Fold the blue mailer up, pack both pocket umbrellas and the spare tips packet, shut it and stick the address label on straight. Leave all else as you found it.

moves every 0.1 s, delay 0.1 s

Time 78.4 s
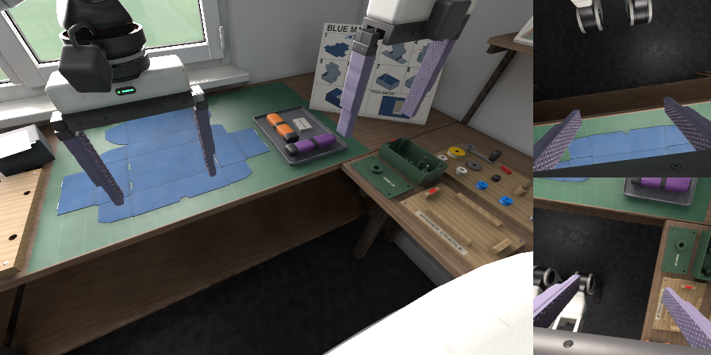C544 R545553336500600500591500542128e604492290 L460567316500600500409500458128e407510263 E474545

L499501501 B536500501
B548500500
B553500500
B552500500
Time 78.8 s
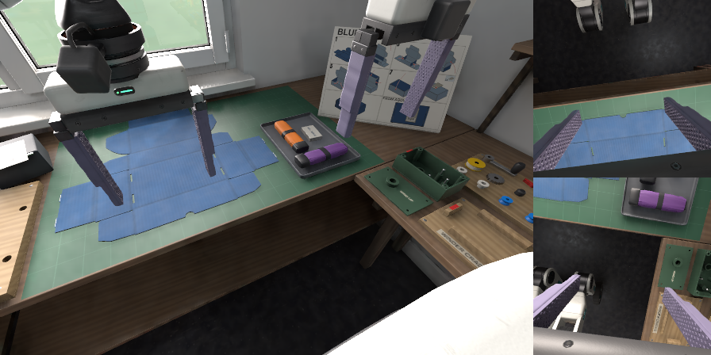C544 R545553336500600500591500542128e605492287 L460567316500600500409500458128e408510260 E474545

B546500500
B534500499
B518500500
hold
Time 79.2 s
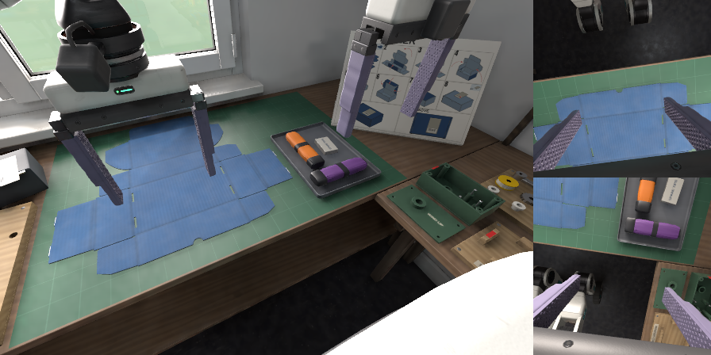C545 R545553335500600500591500542128e605492288 L460568315500600500409500458128e407510262 E474545

hold
hold
hold
hold
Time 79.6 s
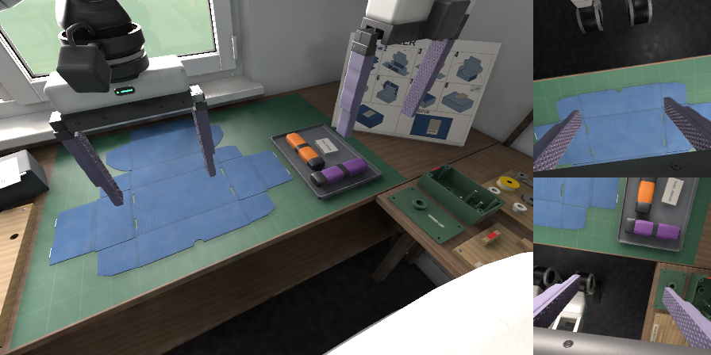C544 R545553336500600500591500542128e604492290 L460567316500600500409500458128e407510263 E474545

hold
E502500
E518499
E545497
E569496
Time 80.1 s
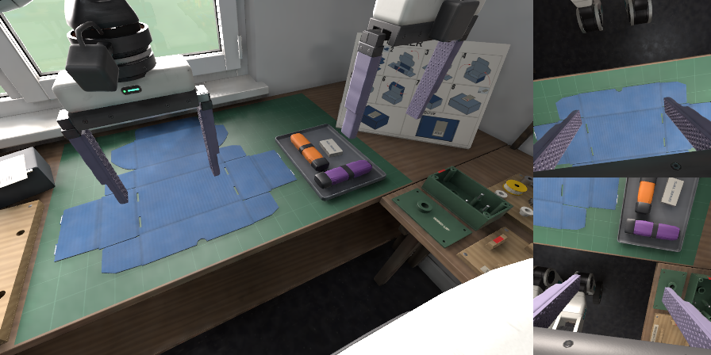C544 R549553334500600500592500538128e606492286 L463568317500600500408500462128e408510267 E477545

E577495
E562496
hold
hold
